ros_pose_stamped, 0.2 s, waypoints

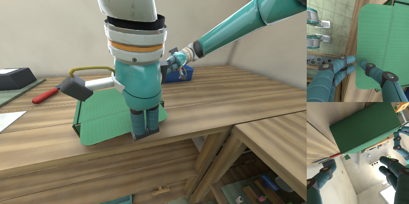R 547 -163 120, -12 95 -29, -93 -1 36, 93, tips 0 -56 145, 12 54 147, -12 54 147. L 351 -60 85, 22 2 -98, 97 6 22, 8, tips 0 13 146, 12 -13 147, -12 -12 147. Base. Head -21 34. Camera 190 -32 250, 77 -30 -56, -36 -93 0
right_pose: {position: {x: 0.5466, y: -0.1634, z: 0.1197}, orientation: {x: -0.488, y: 0.636, z: 0.515, w: 0.303}}
right_gripper: {position: 0.0933}
right_thumb: {thumb_x: 0.0000, thumb_y: -0.0559, thumb_z: 0.1453}
right_index: {index_x: 0.0115, index_y: 0.0545, index_z: 0.1467}
right_middle: {middle_x: -0.0115, middle_y: 0.0545, middle_z: 0.1466}
left_pose: {position: {x: 0.3513, y: -0.0597, z: 0.0852}, orientation: {x: 0.681, y: 0.724, z: 0.081, w: 0.073}}
left_gripper: {position: 0.0081}
left_thumb: {thumb_x: 0.0000, thumb_y: 0.0127, thumb_z: 0.1458}
left_index: {index_x: 0.0115, index_y: -0.0126, index_z: 0.1467}
left_middle: {middle_x: -0.0115, middle_y: -0.0122, middle_z: 0.1471}
base: {forward: 0.0000, left: 0.0000, turn_left: 0.000}
head: {pan: -0.370, tilt: 0.597}

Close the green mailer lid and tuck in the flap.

right_pose: {position: {x: 0.5469, y: -0.1635, z: 0.1196}, orientation: {x: -0.488, y: 0.636, z: 0.515, w: 0.303}}
right_gripper: {position: 0.0938}
right_thumb: {thumb_x: 0.0000, thumb_y: -0.0555, thumb_z: 0.1451}
right_index: {index_x: 0.0115, index_y: 0.0548, index_z: 0.1467}
right_middle: {middle_x: -0.0115, middle_y: 0.0548, middle_z: 0.1466}
left_pose: {position: {x: 0.3517, y: -0.0597, z: 0.0843}, orientation: {x: 0.681, y: 0.724, z: 0.080, w: 0.073}}
left_gripper: {position: 0.0095}
left_thumb: {thumb_x: 0.0000, thumb_y: 0.0147, thumb_z: 0.1455}
left_index: {index_x: 0.0115, index_y: -0.0118, index_z: 0.1470}
left_middle: {middle_x: -0.0115, middle_y: -0.0121, middle_z: 0.1471}
base: {forward: 0.0000, left: 0.0001, turn_left: 0.000}
